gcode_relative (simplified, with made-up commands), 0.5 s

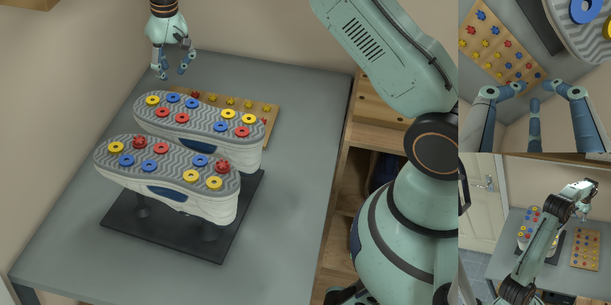R 574 -212 185, -1 0 -100, 94 34 -1, 30, tips 0 -24 146, 20 11 147, -20 12 146. Base. Camera 144 714 895, 21 -69 -70, -95 -30 1

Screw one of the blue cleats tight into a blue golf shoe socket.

G91 G1 X33.1 Y-14.6 Z-115.6 A-0.2 B-0.3 C32.2 S30.6
